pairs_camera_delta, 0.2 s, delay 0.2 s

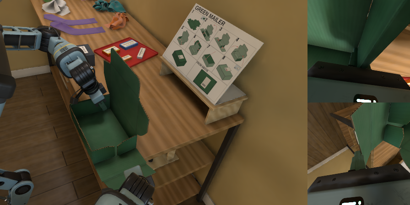R -42 260 780, 0 22 98, -38 -90 20, 0. L -222 17 1059, 21 59 78, -52 -61 60, 9. Base. Camera 747, 12 -75 -65

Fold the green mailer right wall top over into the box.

R: position x=-1 y=-72 z=-4 rotation rx=+0.2 ry=-0.6 rz=+0.0 grip=+40 | L: position x=-1 y=+5 z=+5 rotation rx=+0.1 ry=-0.4 rz=-0.4 grip=-9 | base forward=+0 left=+0 turn_left=+0.0
